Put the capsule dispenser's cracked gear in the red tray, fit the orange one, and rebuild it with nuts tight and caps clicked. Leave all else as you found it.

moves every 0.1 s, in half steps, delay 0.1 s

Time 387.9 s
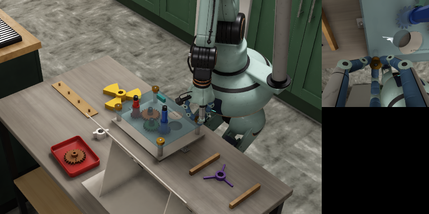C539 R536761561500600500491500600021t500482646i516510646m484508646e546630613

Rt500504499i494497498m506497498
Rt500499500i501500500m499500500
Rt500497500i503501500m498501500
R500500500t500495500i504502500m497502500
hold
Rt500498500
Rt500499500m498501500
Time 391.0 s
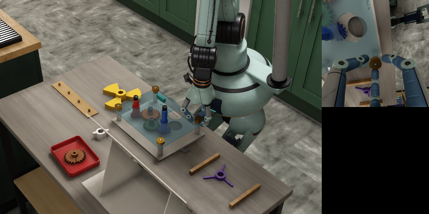C539 R536761561500600500600500509034t500475646i522513647m478512647e546630613

R500500500500384498500t500505500i495497500m505497500
R500500500500382500500t500503500i498499499m502499499
R500500500500392500500t500507498i491494496m509495496
R500500500500432500500t500504500i496497500m504498500
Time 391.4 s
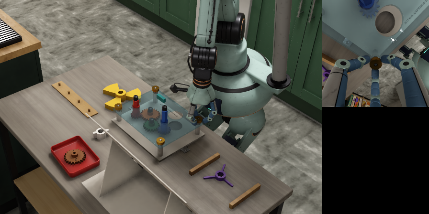C539 R536761561500600500556500583027t500479646i519511646m481510646e546630613

R500500500498486500500i502501501m500501501
R500500500498546500500t500503499i496497498m504498499
R500500500500594500500t500509495i487491492m512493493
R500500500502612500500t500515492i479488488m520488488
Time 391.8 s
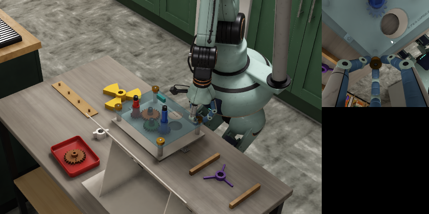C539 R536761561500600500561500579024t500481646i518510646m483510646e546630614

R500500500502616500500m518488488
R500500500500618502500i481490489
R500500500500616502500m517489489
R500498500500616500500
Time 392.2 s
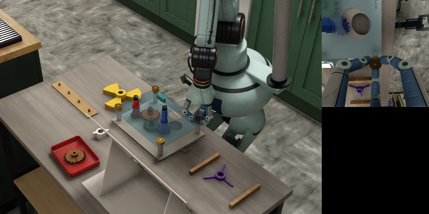C539 R536761561500600500600500502021t500482646i516509645m485509645e546630613

R500498500500618500500
R500500500500618500500
R500500500500616500500
R502498500502616500500
